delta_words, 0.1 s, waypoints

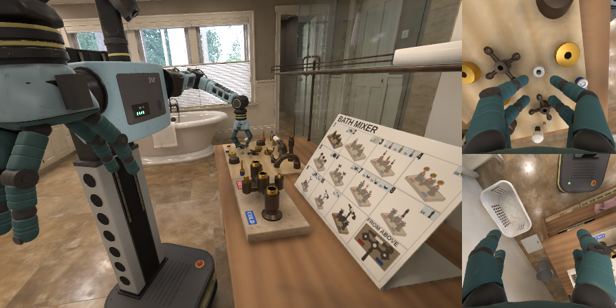R -187 112 213, 0 100 0, 29 0 96, 112, tips 19 -66 131, 19 66 131, -19 66 131, -19 -66 131. L 38 354 1065, 0 100 0, -98 0 20, 31, tips 19 24 131, 19 -23 131, -19 -23 131, -19 23 131. Base. Camera 416, -2 36 93, 100 7 0

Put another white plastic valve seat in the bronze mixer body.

R right 0 L left 1 down 27 near 2 tipaway 0 open 1t500500500i500500500m500500499r500500500 B500500500
